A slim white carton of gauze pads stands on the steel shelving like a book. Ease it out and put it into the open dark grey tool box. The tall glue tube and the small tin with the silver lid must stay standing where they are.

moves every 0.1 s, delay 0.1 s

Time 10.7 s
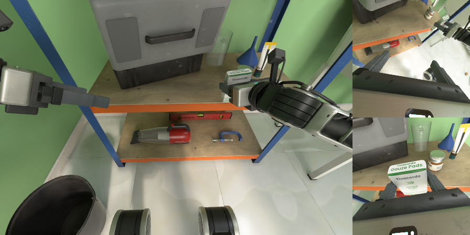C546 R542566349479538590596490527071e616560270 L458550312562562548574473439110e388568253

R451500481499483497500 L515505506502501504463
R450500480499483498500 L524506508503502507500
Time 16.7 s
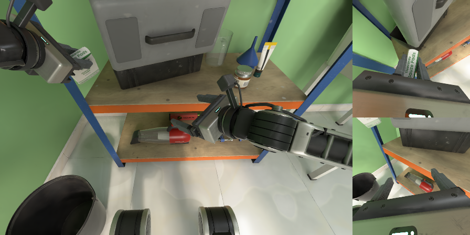C546 R509572327440542567567482572100e612563275 L443542341509552585567559456025e385552265

L497498503502499502500
hold
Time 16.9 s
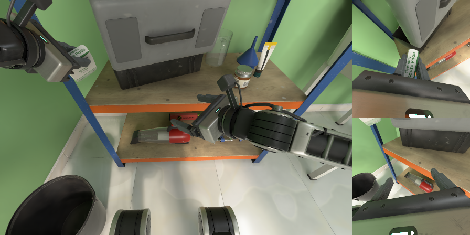C546 R509572327440542567567482572100e612563275 L442541342507551586567562458025e385552265

hold
L500500500
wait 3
L499499506500500501500
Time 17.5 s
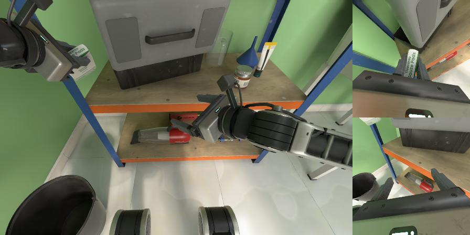C546 R509572327440542567567482572100e612563275 L442541342507550586566562458025e385552265

L499498514501500503500
L499498521501499505500
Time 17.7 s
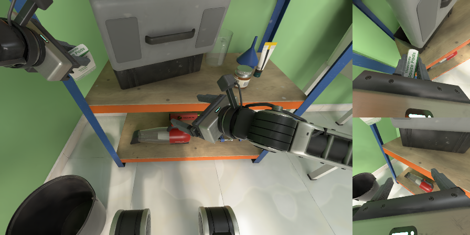C546 R509572327440542567567482572100e612563275 L441541343506550586566563458025e385552265

L498497525501498506500
L497496526501499506500
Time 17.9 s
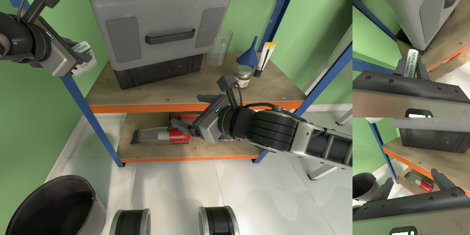C546 R509572327440542567567482572100e612563275 L441540349503550587563566460025e389552271

L496495526502499506500
L495493526502499505500
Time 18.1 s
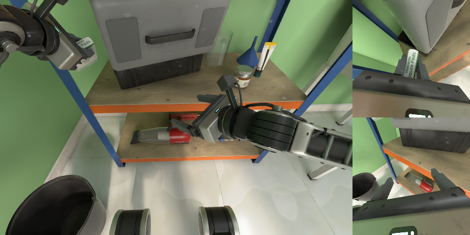C546 R509572327440542567567482572100e612563275 L440540354501550587561568460025e390552272

L495492526501499505500
L494492525501500504500
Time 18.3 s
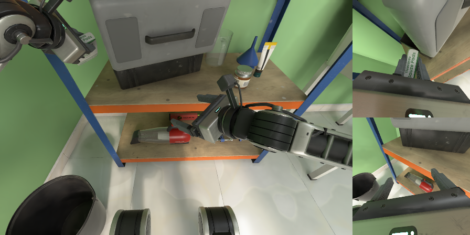C546 R509572327440542567567482572100e612563275 L439538360498548588559571462025e392551275

L494492525501501504500
L493492525501502504500
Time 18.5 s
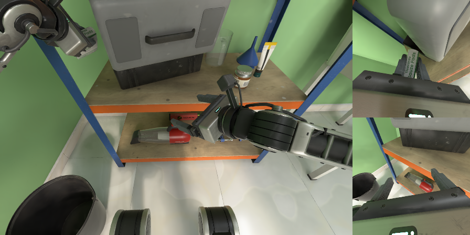C546 R509572327440542567567482572100e612563275 L438536365496548588556573462025e394550278

L493491525502502503500
L492492525502501502500
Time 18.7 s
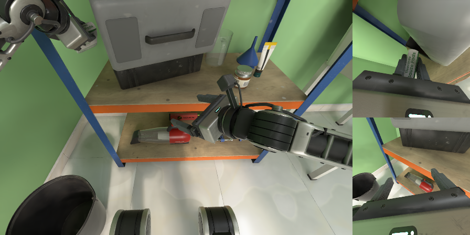C546 R509572327440542567567482572100e612563275 L436535371496547588553575462025e395548281

L493493525501501502500
L494496526
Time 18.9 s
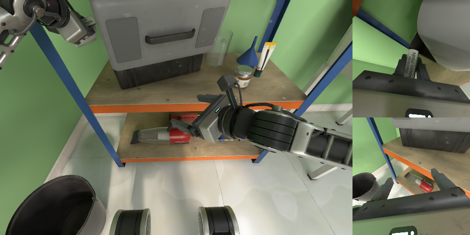C546 R509572327440542567567482572100e612563275 L434533378496546589551577462025e398546284

L495498526501501501500
L496501526
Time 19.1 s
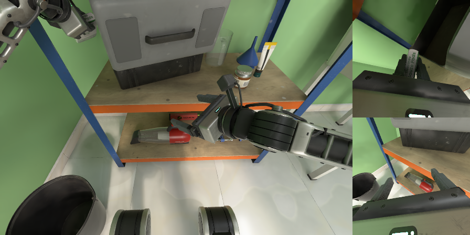C546 R509572327440542567567482572100e612563275 L433532384496546589551577462025e400545286

L497503526
L499506526
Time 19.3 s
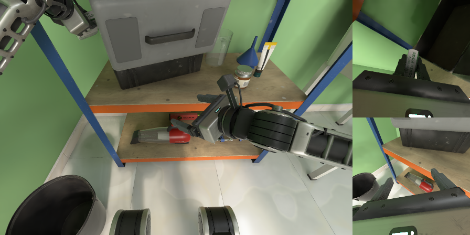C546 R509572327440542567567482572100e612563275 L432532390497546589550578462025e403545289

L502508525500500499500
L507508524500500497500
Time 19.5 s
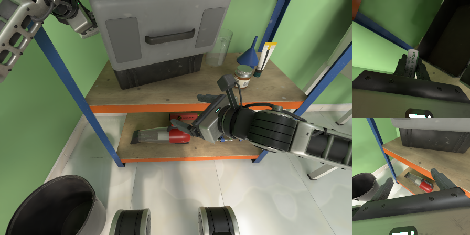C546 R509572327440542567567482572100e612563275 L432533394497546589550578462025e404544290

L512506522501500494500
L516502516503500489500
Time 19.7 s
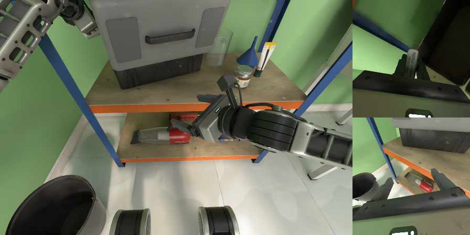C546 R509572327440542567567482572100e612563275 L434535401498546589552576462025e410544294

L517499510504500485500
L514498507504500484500
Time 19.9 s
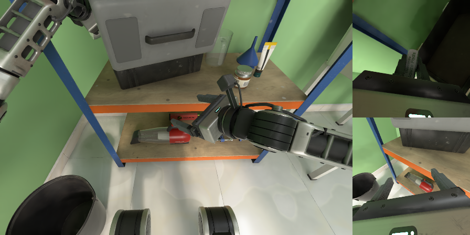C546 R509572327440542567567482572100e612563275 L436536403501544590557573463025e411544294

L511499505503499485500
L507501503502498486500
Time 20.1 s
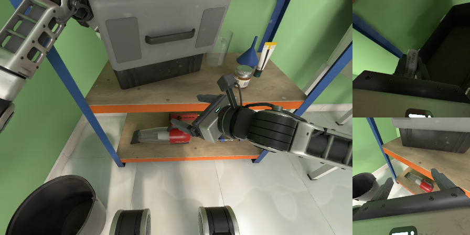C546 R509572327440542567567482572100e612563275 L440535405507540591568565466025e414546295

L505502503502498488500
L502501502502499491500
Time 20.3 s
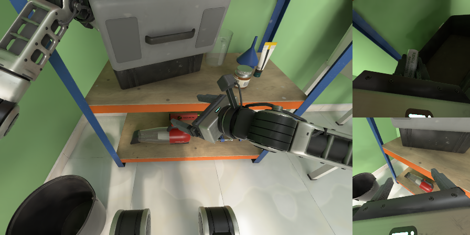C546 R509572327440542567567482572100e612563275 L442536406510538592575558468025e414548295

L501501501501499494500
L500500501500499496500
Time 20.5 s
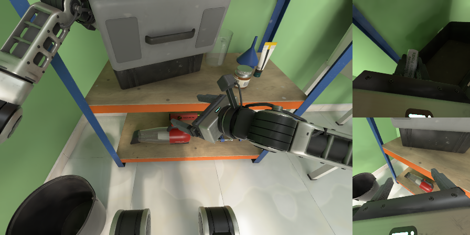C546 R509572327440542567567482572100e612563275 L442536406512537592578554469025e415549295

hold
L500500500500500499500
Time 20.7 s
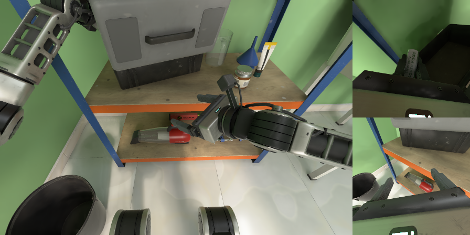C546 R509572327440542567567482572100e612563275 L442536407512536592580552469025e415549295

L501500500
hold
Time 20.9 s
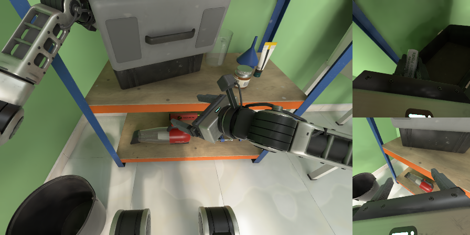C546 R509572327440542567567482572100e612563275 L442536407512536592580551469025e415549295

hold
hold
L501502507498500499500
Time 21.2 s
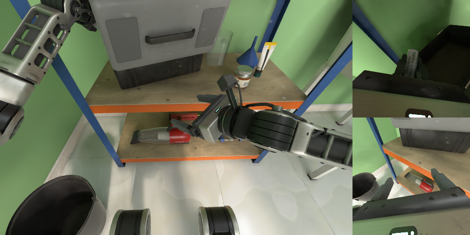C546 R509572327440542567567482572100e612563275 L442536407512536592580551469025e415549295

L502504514494500497500
L505506520491501496500
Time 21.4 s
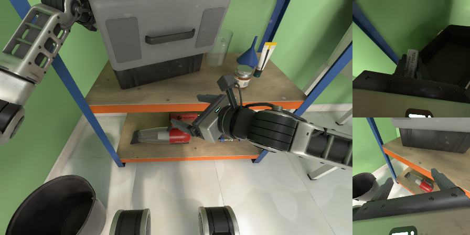C546 R509572327440542567567482572100e612563275 L442536408512537592581550469025e416548296

L507508522489501495500
L511512518487501494500
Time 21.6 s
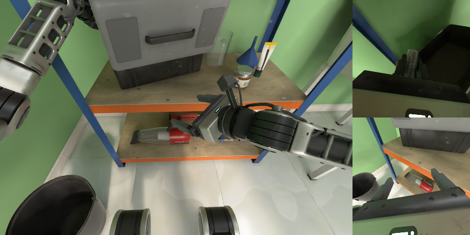C546 R509572327440542567567482572100e612563275 L443538412514543589582546465025e421543299

L514514510486502494500
L513516499486502493500
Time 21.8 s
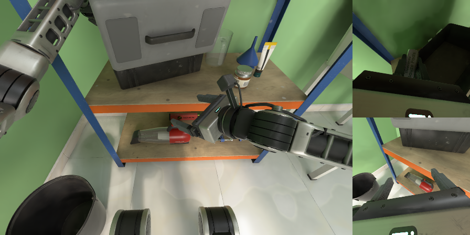C546 R509572327440542568567482572100e612563275 L446541417518553583584536459025e432532304

L509517489485501492500
L504520483484500493500
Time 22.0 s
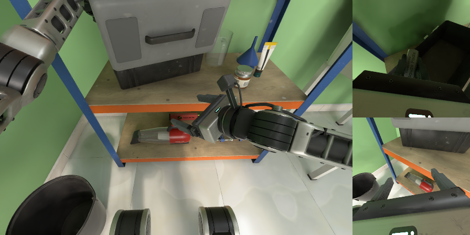C546 R509572327440542568567482572100e611563275 L449545416522560577585526454025e435529304

L503520481484498494500
L501523480483497496500
